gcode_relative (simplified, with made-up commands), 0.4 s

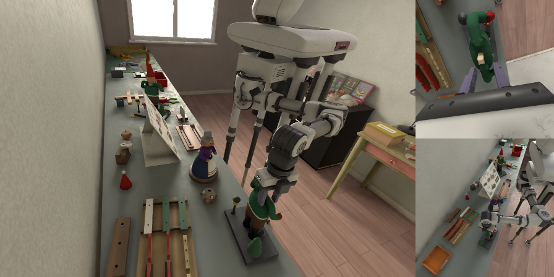R 538 392 229, -4 0 -100, -93 38 4, 37. Base. Camera 985 577 716, -56 -62 -55, -78 62 9

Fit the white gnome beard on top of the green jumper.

G91 G1 X4.2 Y-3.8 Z33.6
